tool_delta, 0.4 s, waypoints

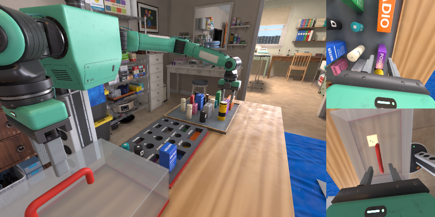R -203 199 225, 0 100 0, -85 0 53, 46. L 370 320 867, 0 100 1, 80 0 -60, 40. Camera 608, 0 39 92, 100 1 0

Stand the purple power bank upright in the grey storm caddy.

R500500500 L500500517500500500500
